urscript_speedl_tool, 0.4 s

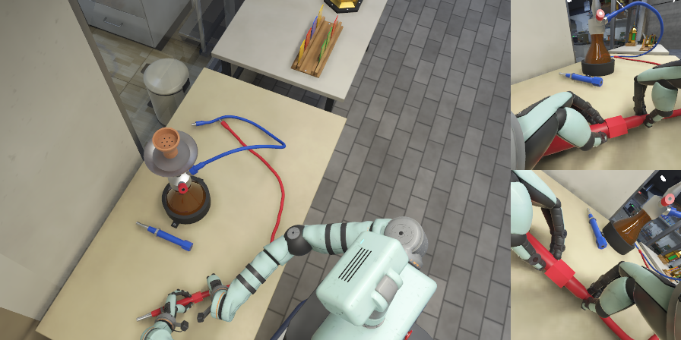R -131 1481 319, -2 100 0, -32 -1 95, 8, tips 14 25 105, 18 45 106, 4 46 106. L -212 1475 284, 60 75 30, 45 0 -89, 14, tips 8 -25 104, 17 -48 104, 3 -54 106. Base. Camera 2260, 0 89 46, 100 0 0

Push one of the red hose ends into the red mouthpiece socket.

speedl(in_tool([-0.029, 0.003, 0.000, 0.00, -0.01, -0.05]), a=5) # right
rq_move(255) # right
set_thumb([0.000, 0.000, 0.000]) # right
set_index([0.000, 0.000, 0.000]) # right
set_middle([0.000, 0.000, 0.000]) # right
speedl(in_tool([0.000, 0.000, 0.000, 0.00, 0.00, 0.00]), a=5) # left
rq_move(255) # left
set_thumb([0.000, 0.000, 0.000]) # left
set_index([0.000, 0.000, 0.000]) # left
set_middle([0.000, 0.000, 0.000]) # left
set_base([0.000, 0.000, 0.000])
